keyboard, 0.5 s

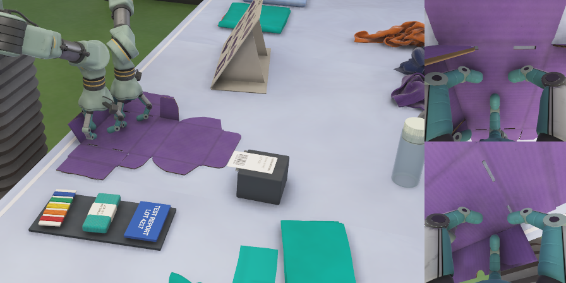R -303 831 1428, 1 100 0, -98 1 -21, 45, tips 0 -31 132, 26 15 132, -27 14 133. L -233 853 1542, 3 100 -1, 98 -3 21, 46, tips 0 31 132, 26 -16 132, -26 -16 132. Base. Camera 1656, 1 51 86, 100 -3 0

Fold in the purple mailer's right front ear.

R> d11 r22 s43 i11 j3 middle -1 1 0 L> z14 index 1 0 0 middle -1 0 0
